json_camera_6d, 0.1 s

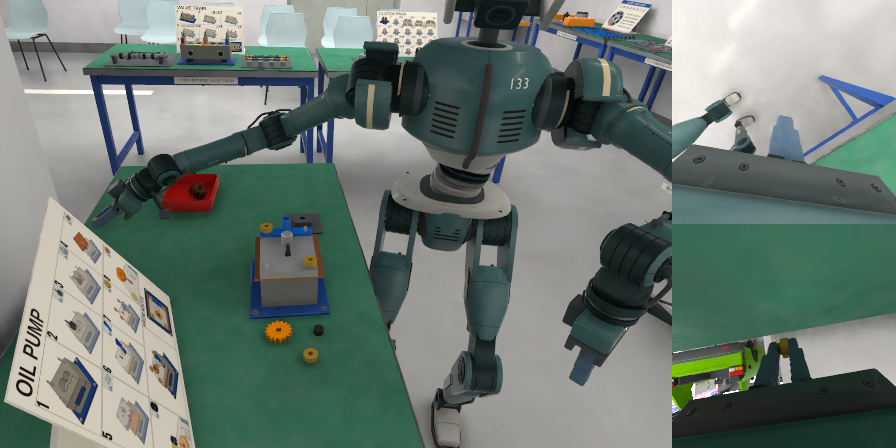R -576 -8 1112, -81 58 12, 25 52 -82, 15. L 351 215 655, -5 86 52, -73 33 -60, 0. Base. Camera 638, 4 -85 -52
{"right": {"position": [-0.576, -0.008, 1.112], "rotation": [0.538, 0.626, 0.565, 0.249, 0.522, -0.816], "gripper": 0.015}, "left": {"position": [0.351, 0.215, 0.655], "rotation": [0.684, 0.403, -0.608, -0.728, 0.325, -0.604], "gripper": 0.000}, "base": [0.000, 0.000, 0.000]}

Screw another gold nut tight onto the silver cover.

{"right": {"position": [-0.565, -0.008, 1.113], "rotation": [0.554, 0.605, 0.572, 0.275, 0.516, -0.812], "gripper": 0.000}, "left": {"position": [0.351, 0.215, 0.655], "rotation": [0.684, 0.403, -0.608, -0.728, 0.325, -0.604], "gripper": 0.000}, "base": [0.000, 0.000, 0.000]}
